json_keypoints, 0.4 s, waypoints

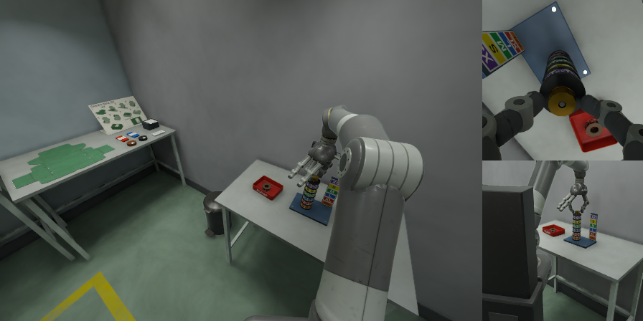R 653 -164 1029, -2 3 -100, -46 89 4, 40, tips 0 -33 176, 30 125 157, 0 31 178, -30 124 157. Base. Camera 28 160 1544, 82 4 -58, 4 -100 0
{"arm": {"points": [655.0, -167.4, 1148.5, 666.6, -190.3, 1027.5, 638.9, -137.1, 1029.6], "thumb": [0.0, -32.8, 175.8], "index": [30.3, 124.9, 156.9], "middle": [0.0, 30.6, 178.1], "ring": [-30.3, 124.4, 157.0]}, "base": [0.0, 0.0, 0.000]}

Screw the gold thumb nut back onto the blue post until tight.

{"arm": {"points": [655.3, -167.1, 1149.3, 662.3, -177.5, 1028.7, 643.3, -149.9, 1029.9], "thumb": [0.0, -23.7, 175.7], "index": [30.3, 124.9, 157.0], "middle": [0.0, 21.2, 178.0], "ring": [-30.3, 123.9, 157.4]}}
